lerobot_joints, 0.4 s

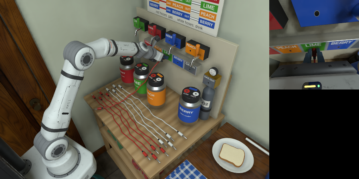R joints 9 34 85 -51 10 -123, 824 -146 298, 78 -26 -57, -32 -95 -1, 17. Torso joints 491. Base. Camera -83 -614 966, 57 47 -67, 56 -82 -9
{"j1.pos": 8.6, "j2.pos": 33.8, "j3.pos": 85.2, "j4.pos": -51.4, "j5.pos": 10.0, "j6.pos": -123.0, "grip.pos": 16, "t1.pos": 490.6, "forward.pos": 0.0, "left.pos": 0.0, "turn_left.pos": 0.0}

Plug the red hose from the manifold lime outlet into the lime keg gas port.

{"j1.pos": 8.5, "j2.pos": 32.3, "j3.pos": 86.8, "j4.pos": -52.6, "j5.pos": 9.9, "j6.pos": -121.7, "grip.pos": 28, "t1.pos": 490.6, "forward.pos": 0.0, "left.pos": 0.0, "turn_left.pos": 0.0}
